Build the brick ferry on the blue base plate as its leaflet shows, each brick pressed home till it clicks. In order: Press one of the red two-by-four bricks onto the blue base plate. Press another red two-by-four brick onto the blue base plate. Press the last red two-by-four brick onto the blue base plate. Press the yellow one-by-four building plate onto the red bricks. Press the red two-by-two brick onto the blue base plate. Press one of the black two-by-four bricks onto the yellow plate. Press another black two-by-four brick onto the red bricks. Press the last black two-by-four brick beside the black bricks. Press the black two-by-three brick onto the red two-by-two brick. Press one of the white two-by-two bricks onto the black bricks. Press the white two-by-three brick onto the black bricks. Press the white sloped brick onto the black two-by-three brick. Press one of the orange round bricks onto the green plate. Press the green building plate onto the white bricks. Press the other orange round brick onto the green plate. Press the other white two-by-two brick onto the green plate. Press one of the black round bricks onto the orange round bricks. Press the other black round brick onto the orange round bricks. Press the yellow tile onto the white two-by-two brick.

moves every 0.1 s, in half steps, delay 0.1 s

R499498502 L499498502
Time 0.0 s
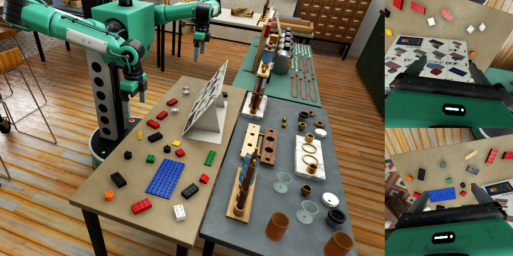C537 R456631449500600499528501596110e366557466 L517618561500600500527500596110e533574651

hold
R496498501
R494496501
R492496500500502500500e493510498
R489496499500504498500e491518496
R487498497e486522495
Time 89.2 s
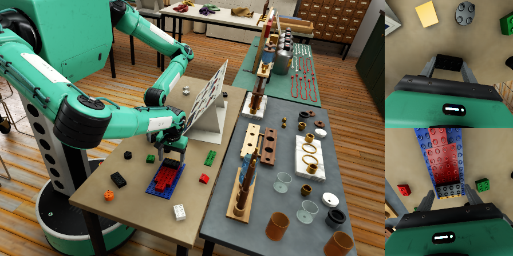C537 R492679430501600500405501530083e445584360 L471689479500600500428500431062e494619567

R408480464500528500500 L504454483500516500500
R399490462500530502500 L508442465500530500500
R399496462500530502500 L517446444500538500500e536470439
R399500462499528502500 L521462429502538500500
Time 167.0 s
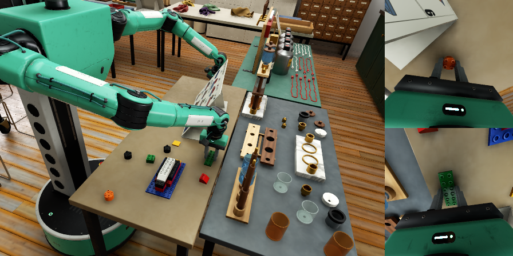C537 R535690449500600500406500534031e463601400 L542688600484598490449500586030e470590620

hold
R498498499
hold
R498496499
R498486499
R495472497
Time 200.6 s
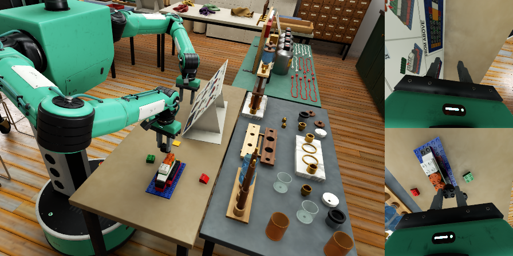C537 R485661429500600500413500549030e441581352 L504665527499600499404499529045e478593614

R520516489500474498500
R509514494
R501506498500494500500
hold
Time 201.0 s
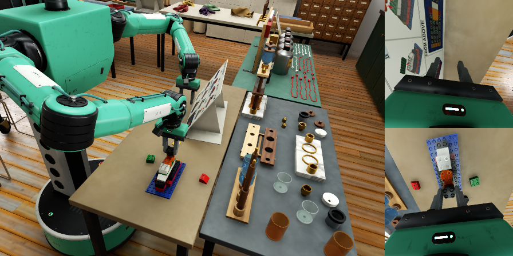C537 R492663426500600499404500529030e442581354 L504665527499600499404499529045e478593614

hold
R496502499502504500500
R495506497
R497508497
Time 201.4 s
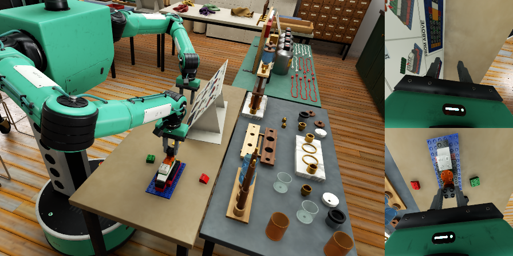C537 R492663426500600500404500529030e442581354 L504665527499600499404499529045e478593614

R498506499
R499502502
R499502502
hold
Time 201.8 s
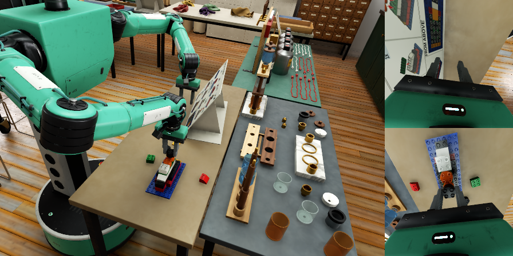C537 R492665426500600500405500530030e442582353 L504665527499600499404499529045e478593614

R499500496
R497500497
hold
R496500501
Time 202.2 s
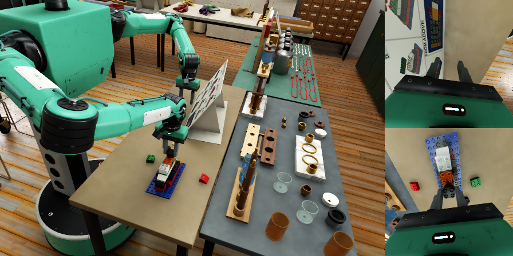C537 R492665426500600500405500530030e441583353 L504665527499600499404499529045e478593614

R498502500
R498506500
R498512500
R498516500
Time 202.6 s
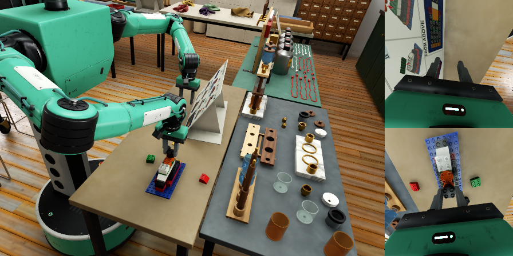C537 R492666426500600500405500530030e442583354 L504665527499600499404499529045e478593614

R498518500
hold
hold
R498508499
R498502499
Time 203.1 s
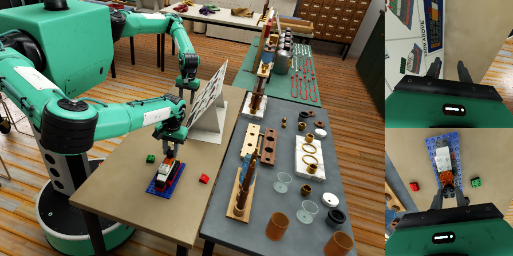C537 R492666426501600500405501530030e442583354 L504665527499600499404499529045e478593614

R498500499
hold
hold
R498500500502500500515
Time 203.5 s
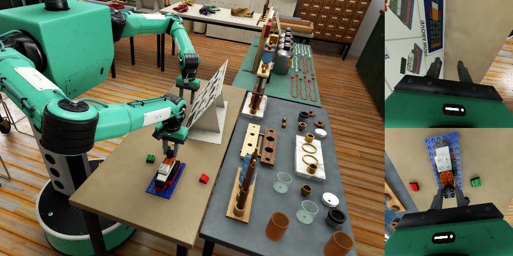C537 R492666426500600500405500530030e442583354 L504665527499600499404499529045e478593614

hold
hold
hold
R496488499
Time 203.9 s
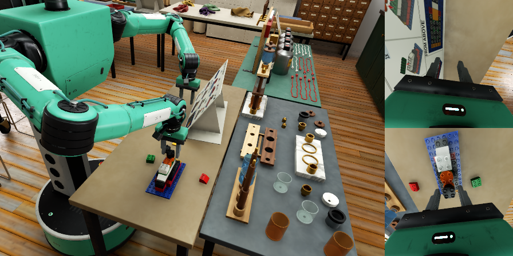C537 R492666426500600501405500530045e441584353 L504665527499600499404499529045e478593614

R496470499
R504472517500506500505
R518496553498518500500e540498545
R523526583498526500500 Le503500497
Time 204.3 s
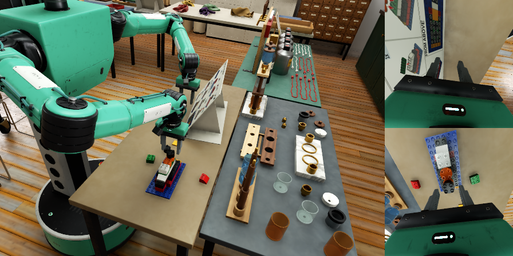C537 R492662429500600501406500533050e442582354 L504665526499600499404499529045e478593614

R525540591500528500500
R515548591500528500500
R498552589500528500500
R472546577500526498500
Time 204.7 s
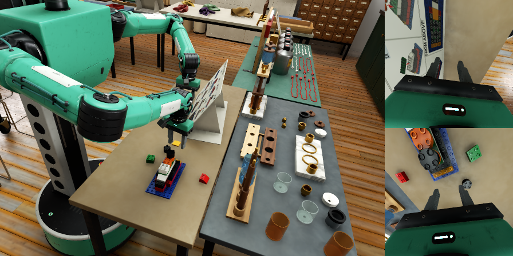C537 R497670446499600500413500549050e453587369 L504665527499600499404499529045e478593614

R447540559500526498500
R443538537500522500500
R461538518502514500500
R481530507502508500500
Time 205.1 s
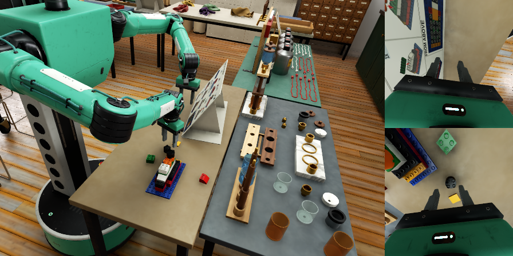C537 R488680459499600499424500565050e457595377 L504665527499600499404499529045e478593614

R492514502
hold
R498498499
hold
R497500495e503492503
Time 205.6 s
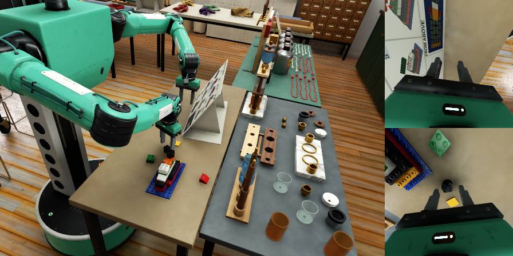C537 R487684460500600500426500567050e456598378 L504665527499600499404499529045e478593614

R496504491500500498500e500496498
R496512491
R497522495
R500522498
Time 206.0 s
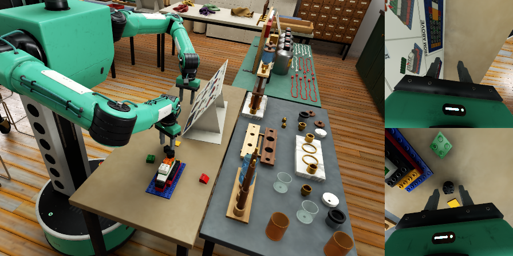C537 R486685458500600500426500567050e456598377 L504665527499600499404499529045e478593614

R500516500
R498506500
R496502499
hold
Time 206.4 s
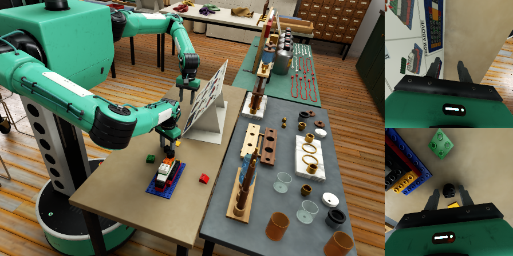C537 R487689458500600500426500567050e456600378 L504665527499600499404499529045e478593614

hold
R498498500500500500460
R498498500500500500460
R498498500500500500460
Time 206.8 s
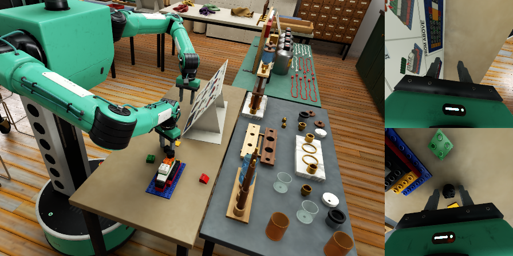C537 R486689458500600500426500567040e456600378 L504665527499600499404499529045e478593614

R498498499500500500469
hold
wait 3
R498486499
R497472497
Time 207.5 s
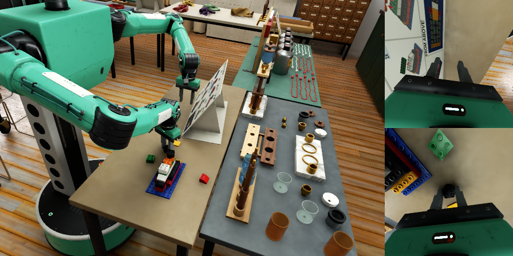C537 R486689458500600500426500567030e456600378 L504665527499600499404499529045e478593614

R494444483500492500500
R487424464500484500500e488446460
R478420439500478500500e474438440
R472430423500476500500e461442429
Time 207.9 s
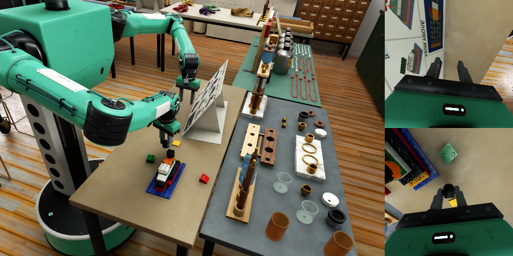C537 R485676453501600500421501561030e454593373 L504665527499600499404499529045e478593614

R469438413500476502500
R472444408499476502500
R486446405498476500500
R503448408500478500500
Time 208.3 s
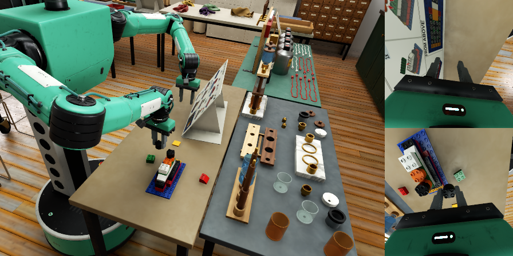C537 R479664435500600500411500546030e444582357 L504665527499600499404499529045e478593614

R529456420500478500500
R550470436498480500500e481478484
R547494459498486500500
R528516479500490500500
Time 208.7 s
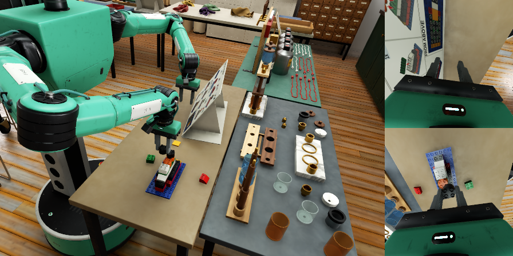C537 R485656421500600500406500534030e436576347 L504665527499600499404499529045e478593614

R508518492
hold
hold
hold
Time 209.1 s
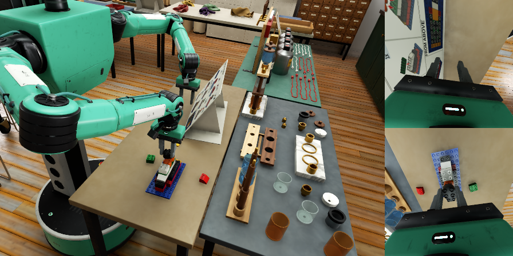C537 R489659418500600500404500529030e436577348 L504665527499600499404499529045e478593614

R498512500
R498524500
R499528502500502498500
R499520504
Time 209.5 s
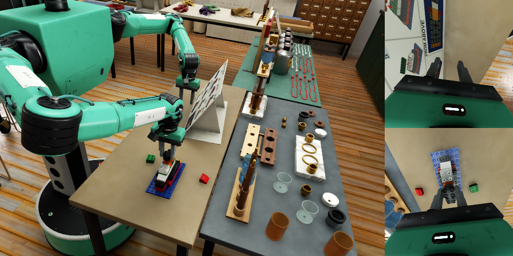C537 R489662418500600500405500530030e436579348 L504665527499600499404499529045e478593614

R499512504
R499506502
R498504500
R498502499
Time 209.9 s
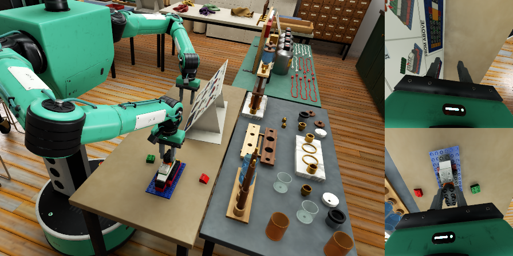C537 R489665419501600499405501530030e437581349 L504665527499600499404499529045e478593614

hold
R497500497
hold
R496500499
R496502501
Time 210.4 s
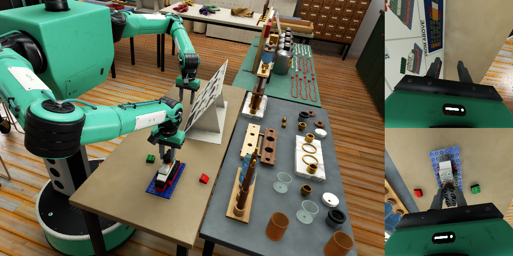C537 R489665419501600499405501530030e437581348 L504665527499600499404499529045e478593614

R498502500
R498508500
R498514499
R498516499
R498520499
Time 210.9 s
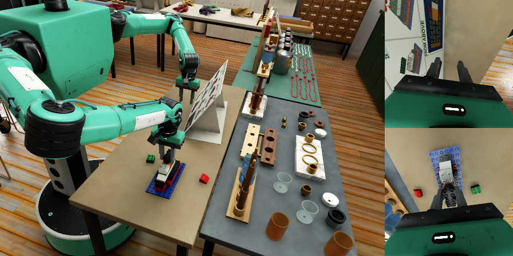C537 R489666419501600499405501530030e437582349 L504665527499600499404499529045e478593614

hold
hold
R498508499
R498502499
hold
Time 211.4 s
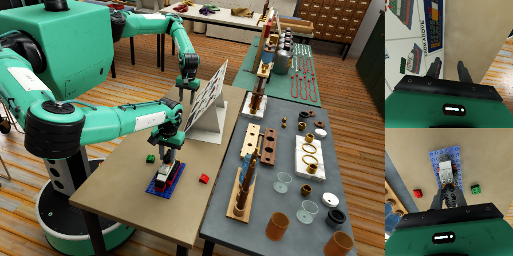C537 R489666419501600499405501530030e437582349 L504665527499600499404499529045e478593614

hold
hold
hold
R498500499500500500515
Re503498503
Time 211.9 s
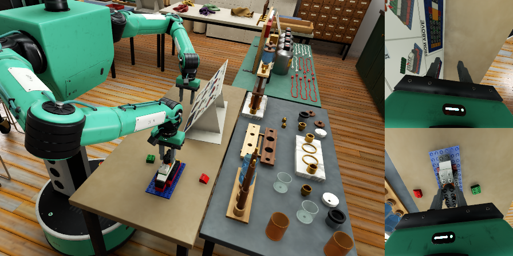C537 R489666419501600499405501530030e437582349 L504665527499600499404499529045e478593614

hold
hold
R498498500
R498480500
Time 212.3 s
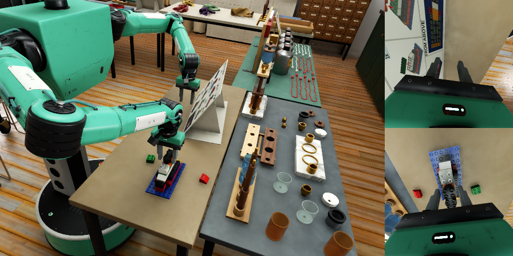C537 R489667419501600499405501530045e437582349 L504665527499600499404499529045e478592614

R499460502500500500505
R502438522
R505432550e528464528
R510450580500502500500e548472552
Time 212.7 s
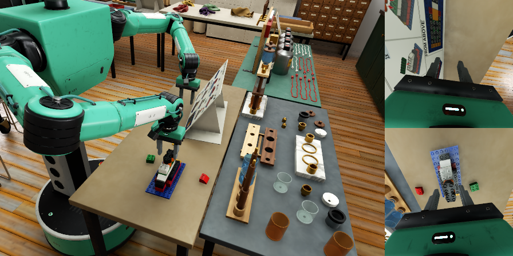C537 R490659421501600499405501531050e437578349 L504665527499600499404499529045e478592614

R511480600e561494569
R511514607500502502500e562516575
R512534604e563530583
R511556592502502500500e553540579
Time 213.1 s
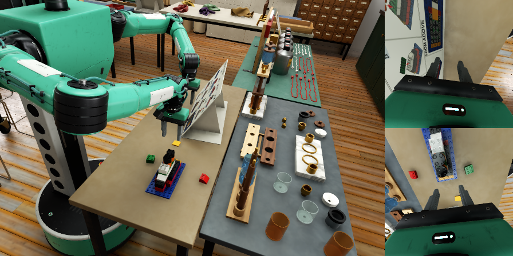C537 R492654440500600499405500532050e448576362 L504665527499600499404499529045e478593614

R509568584
R508578579500502500500
R506580573500502500500
R506580564
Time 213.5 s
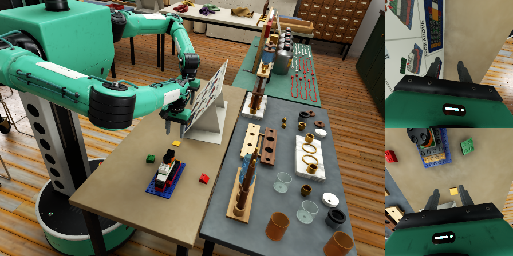C537 R495668458499600499406500533050e458585379 L504665527499600499404499529045e478593614

R506578556501502498500
R504564540e510544547
R499548521e503532528
R500526508e502514516
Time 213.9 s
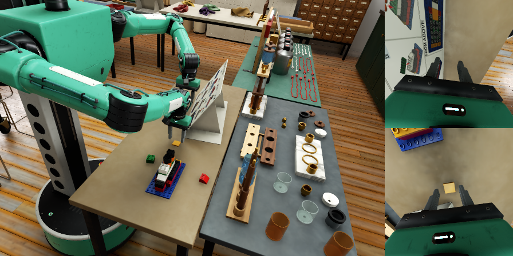C537 R496684470499600500406499534050e462597391 L504665527499600499404499529045e478593614

R498510500e502506508
Re500502502
hold
hold
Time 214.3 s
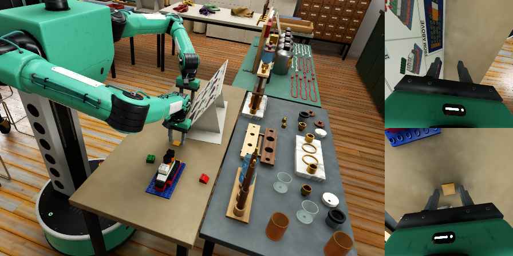C537 R496688471500600500406500534050e462598393 L504665527499600499404499529045e478593614

R498506499
R498512499
R498512499502502500500
hold
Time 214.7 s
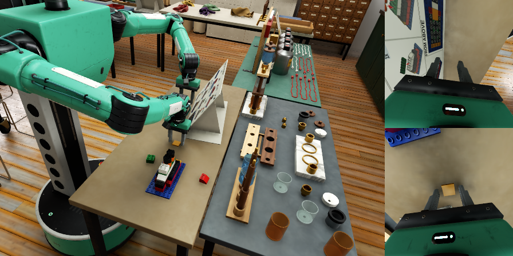C537 R496689471500600500406500534050e462599393 L504665527499600499404499529045e478593614

R498502499
hold
R498498500500500498460
R500498500500500498460
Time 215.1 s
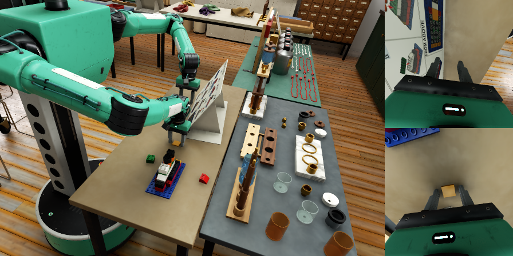C537 R496690471500600501406500535050e461600393 L504665527499600499404499529045e478593614

R500498498500500500465
hold
R498498499
hold
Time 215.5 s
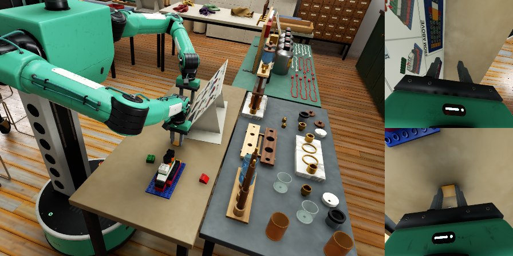C537 R496690471500600501406500535031e461600393 L504665527499600499404499529045e478593614

hold
R498486499
R498470499
R496442493
R489418482500498500500e499448471
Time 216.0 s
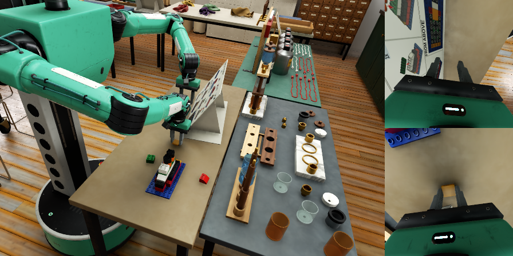C537 R496688471500600500406500535031e462599392 L504665527499600499404499529045e478593614

R482410461e493436456
R473416441498498500500e482440438
R464436423
R456456410500498502500
